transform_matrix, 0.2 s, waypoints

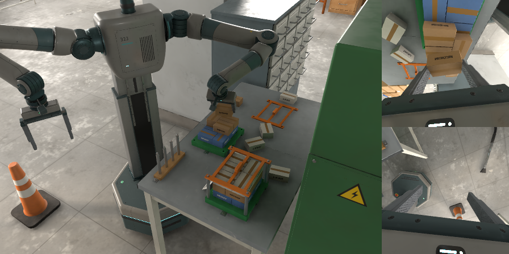R 382 -465 283, 0 0 -100, 0 -100 0, 128. L 382 322 174, -39 39 -83, -70 -71 0, 83. Base. Camera 1507 -358 1070, -73 32 -61, 43 90 -4
right matrix: 1.000 0.001 -0.003 0.382 0.001 -1.000 0.000 -0.465 -0.003 0.000 -1.000 0.283; gripper: 0.128
left matrix: 0.594 -0.701 -0.393 0.382 -0.584 -0.713 0.388 0.322 -0.553 -0.001 -0.833 0.174; gripper: 0.083
base: 0.000 0.000 0.000

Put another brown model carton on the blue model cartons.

right matrix: 1.000 0.001 -0.001 0.382 0.001 -1.000 0.002 -0.466 -0.001 -0.002 -1.000 0.282
left matrix: 0.491 -0.812 -0.316 0.424 -0.679 -0.584 0.445 0.265 -0.546 -0.004 -0.838 0.172; gripper: 0.073
